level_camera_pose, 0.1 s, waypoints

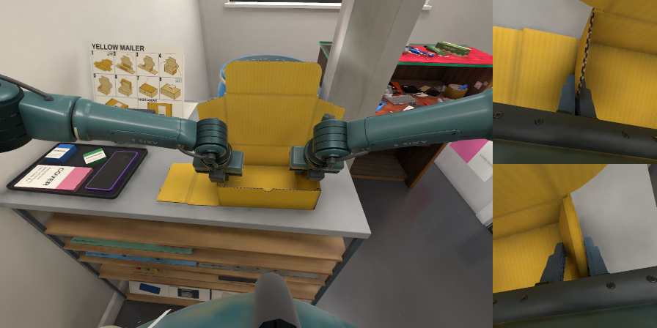R 159 409 414, 5 86 51, 100 0 -9, 29. L -61 430 415, 2 91 42, 99 2 -10, 3. Base. Head 6 43. Camera 1299, 0 68 73, 100 0 0
R540602354505586551600500491029 L485607354502591542599502490003 B500500500 E500500

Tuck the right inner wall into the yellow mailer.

R542604354504587550600501491016 L485610353501591541599504489000 E505502
